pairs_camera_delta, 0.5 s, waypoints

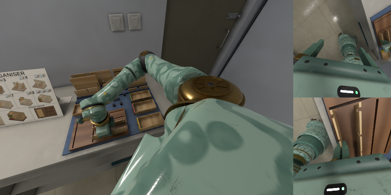R -190 183 505, 1 70 72, -30 -68 67, 3. L -396 210 50, 0 70 72, 48 -63 61, 110. Base. Head -62 46. Camera 543, 0 -70 -72

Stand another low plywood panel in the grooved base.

R: position x=+0 y=+5 z=+5 rotation rx=-0.1 ry=-0.3 rz=+0.4 grip=-3 | L: position x=-1 y=+0 z=+0 rotation rx=+0.1 ry=-0.1 rz=+0.0 | base forward=-1 left=+0 turn_left=+0.0 | head pan=+0.3 tilt=+0.0
